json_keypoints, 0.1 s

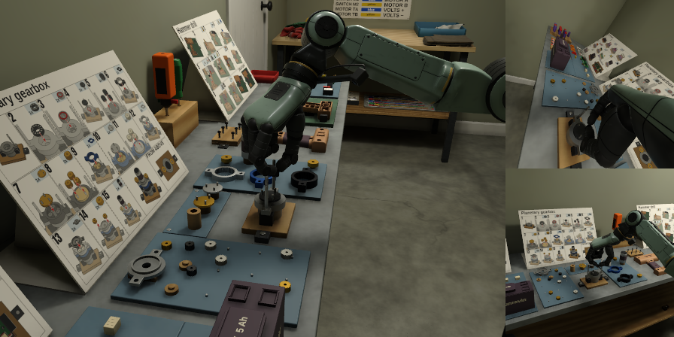R 563 -66 85, 6 5 -100, 86 50 7, 0, tips 22 41 129, 25 67 131, 8 54 76, -13 52 68. Camera 753 659 437, -19 -89 -42, -98 21 0
{"arm": {"points": [556.4, -72.0, 204.6, 554.3, -71.3, 84.2, 571.9, -61.1, 85.7], "thumb": [22.2, 40.6, 129.3], "index": [24.8, 66.6, 131.3], "middle": [8.2, 53.7, 76.3], "ring": [-13.5, 52.0, 67.8]}}

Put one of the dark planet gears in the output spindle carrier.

{"arm": {"points": [556.3, -73.3, 184.5, 553.6, -73.5, 64.1, 571.1, -63.6, 65.4], "thumb": [22.9, 46.3, 126.9], "index": [25.6, 61.6, 129.0], "middle": [8.2, 53.2, 77.1], "ring": [-13.5, 52.1, 67.8]}}
